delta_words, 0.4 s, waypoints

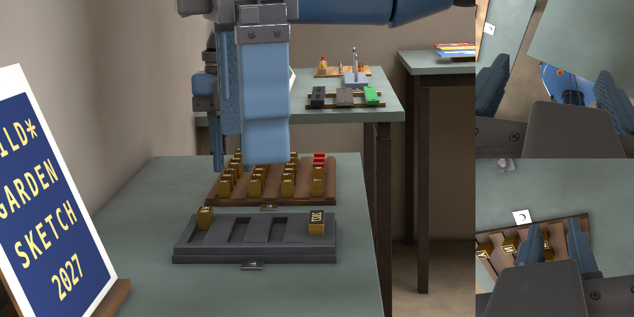R -17 237 1043, 0 100 -1, -99 0 12, 28. L 5 97 521, 0 100 0, -14 0 99, 94. Base. Camera 1125, -1 22 98, 100 5 0

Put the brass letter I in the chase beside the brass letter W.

R right 27 down 1 away 87 tipaway 0 L right 0 B500500500
